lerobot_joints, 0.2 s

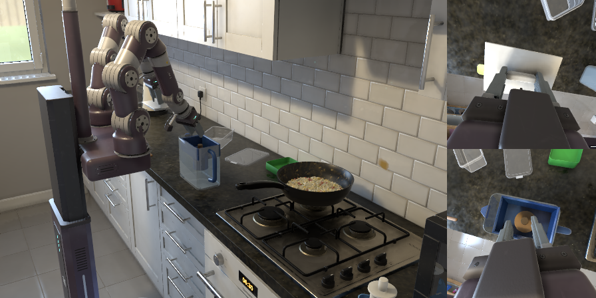R joints -24 -10 37 130 -2 -14 2, 378 -47 228, 55 25 -80, 40 -92 -1, 40. L joints 39 19 6 108 14 35 -49, 403 427 257, 24 1 -97, 2 -100 -1, 59. Torso joints 847. Base. Camera -401 -1625 803, 47 81 -35, 87 -50 0
{"right_j1.pos": -23.7, "right_j2.pos": -10.2, "right_j3.pos": 37.3, "right_j4.pos": 129.7, "right_j5.pos": -1.8, "right_j6.pos": -13.7, "right_j7.pos": 2.3, "right_grip.pos": 43, "left_j1.pos": 39.1, "left_j2.pos": 19.5, "left_j3.pos": 6.2, "left_j4.pos": 108.4, "left_j5.pos": 14.5, "left_j6.pos": 35.3, "left_j7.pos": -49.2, "left_grip.pos": 63, "t1.pos": 847.1, "forward.pos": 0.0, "left.pos": 0.0, "turn_left.pos": 0.0}

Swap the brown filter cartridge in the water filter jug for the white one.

{"right_j1.pos": -23.6, "right_j2.pos": -0.7, "right_j3.pos": 38.8, "right_j4.pos": 128.1, "right_j5.pos": -1.2, "right_j6.pos": -25.6, "right_j7.pos": 1.6, "right_grip.pos": 43, "left_j1.pos": 39.1, "left_j2.pos": 18.9, "left_j3.pos": 6.8, "left_j4.pos": 107.9, "left_j5.pos": 14.3, "left_j6.pos": 35.8, "left_j7.pos": -49.0, "left_grip.pos": 52, "t1.pos": 845.0, "forward.pos": 0.1, "left.pos": 0.2, "turn_left.pos": 0.0}
